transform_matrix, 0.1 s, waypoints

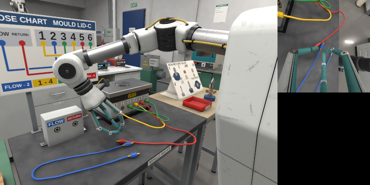R 465 17 93, -11 -52 -85, -98 21 0, 16, tips 0 -29 200, 6 3 200, -6 4 200. Base. Camera -15 268 429, 77 -55 -32, -57 -82 4
matrix: -0.182 -0.977 -0.113 0.465 -0.829 0.214 -0.517 0.017 0.529 0.000 -0.849 0.093; gripper: 0.016; thumb: 0.000 -0.029 0.200; index: 0.006 0.003 0.200; middle: -0.006 0.004 0.200
base: 0.000 0.000 0.000

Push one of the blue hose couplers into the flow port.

matrix: -0.233 -0.962 -0.145 0.455 -0.817 0.274 -0.507 0.031 0.527 0.001 -0.850 0.061; gripper: 0.014; thumb: 0.000 -0.030 0.200; index: 0.006 0.004 0.200; middle: -0.005 0.003 0.199
base: 0.000 0.001 0.000
